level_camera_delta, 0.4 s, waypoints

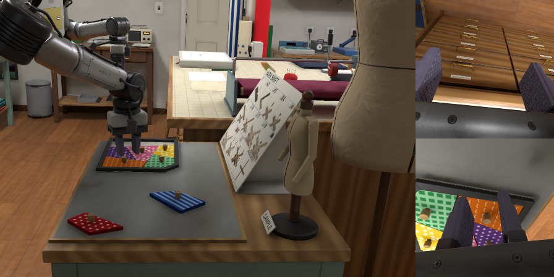R -197 397 1125, 0 100 0, -89 0 -45, 31. L -356 302 1842, 0 100 0, -7 0 100, 94. Base. Camera 482, 1 30 95, 100 -4 0

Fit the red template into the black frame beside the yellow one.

R485500355500493500500 L500500500500500500500 B500500500
